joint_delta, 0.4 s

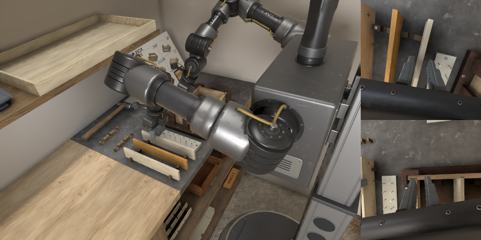R joints 113 15 -123 112 -53 -15 -8, 566 -109 938, 43 9 -90, 20 -98 -1, 16. L joints 106 4 -127 93 -54 4 0, 565 81 873, 17 1 -98, 4 -100 0, 26. Torso joints 705. Base. Camera -36 672 1589, 48 -62 -62, -83 -56 -9

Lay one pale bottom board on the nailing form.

L476497493488508481494500 B500500500
